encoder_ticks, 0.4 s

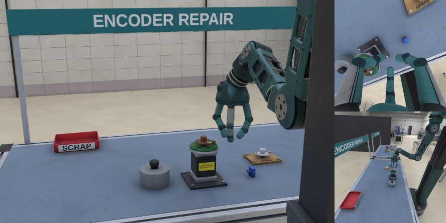R joints -4 6 108 23 -81 147, 456 65 137, 0 0 -100, -77 -64 0, 30, tips 0 -23 153, 20 12 153, -20 12 153. Torso joints 845. Base. Camera -553 331 476, 96 -8 -25, -8 -100 -1
2008,2114,3278,2307,1130,3716,30,0,-23,153,20,12,153,-20,12,153,845,0,0,2048

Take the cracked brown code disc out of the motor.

1872,2144,3308,2241,1110,3838,30,0,-24,152,20,12,153,-21,11,153,845,0,0,2048
